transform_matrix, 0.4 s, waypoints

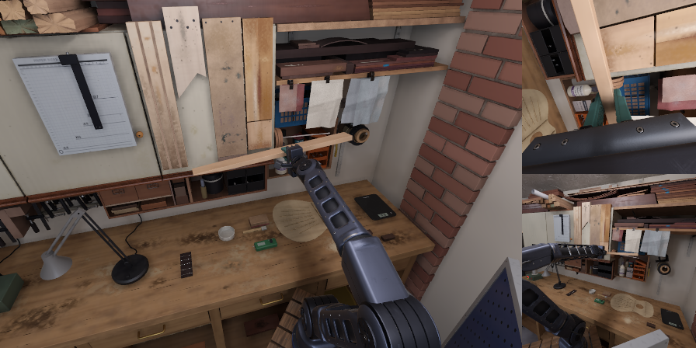R 454 -388 599, 74 -66 -15, 15 -6 99, 19. Camera 61 489 1138, 41 -72 -56, -87 -49 -1
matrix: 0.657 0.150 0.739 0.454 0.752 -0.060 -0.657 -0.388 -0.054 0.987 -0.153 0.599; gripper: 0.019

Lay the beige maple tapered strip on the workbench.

matrix: 0.607 0.212 0.766 0.541 0.793 -0.100 -0.601 -0.300 -0.051 0.972 -0.229 0.471; gripper: 0.000
